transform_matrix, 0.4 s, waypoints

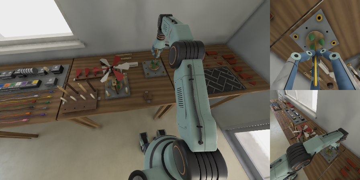R 654 -75 159, 0 0 -100, -42 91 0, 2, tips 0 -8 146, 8 5 145, -8 5 146. Base. Camera 41 200 673, 51 -7 -86, -15 -99 0
matrix: -0.909 -0.417 0.003 0.654 -0.417 0.909 0.001 -0.075 -0.003 0.000 -1.000 0.159; gripper: 0.002; thumb: 0.000 -0.008 0.146; index: 0.008 0.005 0.145; middle: -0.008 0.005 0.146
base: 0.000 0.000 0.000

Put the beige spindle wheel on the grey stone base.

matrix: -0.905 -0.425 0.003 0.654 -0.425 0.905 0.001 -0.075 -0.003 -0.001 -1.000 0.156; gripper: 0.001; thumb: 0.000 -0.002 0.143; index: 0.001 0.001 0.141; middle: -0.001 0.001 0.142
